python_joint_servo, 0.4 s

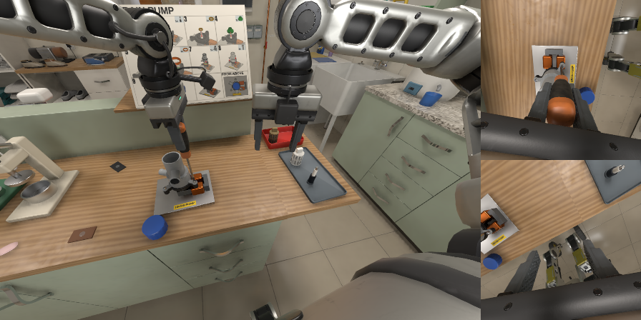R joints 113 54 -93 121 109 -96 92, 352 -196 253, 0 0 -100, -41 -91 0, 66. L joints 124 5 -122 79 -50 72 132, 467 -2 233, 2 -2 -100, -96 28 -3, 29. Torso joints 457. Base. Head -20 44. Camera 116 -28 474, 68 -25 -69, -34 -94 0
right.servo_j([1.969, 0.950, -1.627, 2.112, 1.907, -1.679, 1.599])
right.gripper.move(0.066)
left.servo_j([2.171, 0.086, -2.129, 1.380, -0.867, 1.261, 2.297])
left.gripper.move(0.029)
torso.move(0.457)
base.move(0.000, 0.000, 0.000)
head.move(-0.350, 0.767)

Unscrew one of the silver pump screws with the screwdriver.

right.servo_j([1.970, 0.949, -1.627, 2.111, 1.908, -1.680, 1.598])
left.servo_j([2.176, 0.093, -2.129, 1.382, -0.858, 1.260, 2.316])
left.gripper.move(0.000)
head.move(-0.348, 0.766)
